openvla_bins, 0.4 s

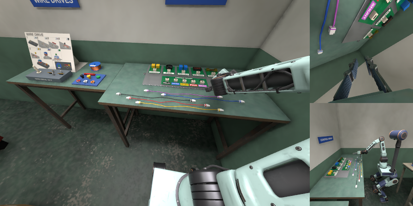R 426 -153 594, 62 -31 73, -64 -74 23, 28. Base. Camera 1288, 0 -69 -73

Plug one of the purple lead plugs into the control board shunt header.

110 134 144 141 175 142 52 128 128 128
